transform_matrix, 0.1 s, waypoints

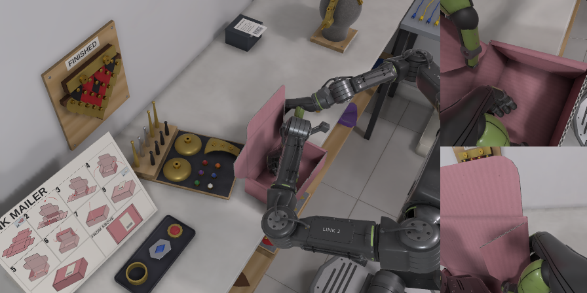R 520 -72 122, 11 70 -70, 99 -11 5, 30, tips 14 22 124, 21 67 126, 5 67 125, -13 69 122, -27 70 109. L 435 13 34, -35 31 -88, -75 47 46, 58, tips 15 -10 124, 21 -83 125, 4 -83 125, -12 -83 122, -27 -86 109. Base. Camera 146 877 1262, 34 -54 -77, -85 -53 0
right matrix: 0.046 0.992 0.114 0.520 0.703 -0.114 0.702 -0.072 0.710 0.048 -0.703 0.122; gripper: 0.030; thumb: 0.014 0.022 0.124; index: 0.021 0.067 0.126; middle: 0.005 0.067 0.125; ring: -0.013 0.069 0.122; little: -0.027 0.070 0.109
left matrix: -0.558 -0.751 -0.353 0.435 -0.828 0.470 0.308 0.013 -0.065 0.464 -0.884 0.034; gripper: 0.058; thumb: 0.015 -0.010 0.124; index: 0.021 -0.083 0.125; middle: 0.004 -0.083 0.125; ring: -0.012 -0.083 0.122; little: -0.027 -0.086 0.109
base: 0.000 0.000 0.000

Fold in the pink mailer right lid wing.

right matrix: 0.047 0.992 0.114 0.519 0.702 -0.113 0.703 -0.077 0.710 0.047 -0.702 0.123; gripper: 0.037; thumb: 0.014 0.018 0.125; index: 0.021 0.070 0.126; middle: 0.004 0.071 0.126; ring: -0.013 0.071 0.121; little: -0.028 0.073 0.109
left matrix: -0.560 -0.742 -0.368 0.434 -0.826 0.465 0.320 0.013 -0.066 0.483 -0.873 0.026; gripper: 0.071; thumb: 0.015 -0.012 0.124; index: 0.023 -0.109 0.121; little: -0.027 -0.085 0.109
base: 0.000 0.000 -0.001
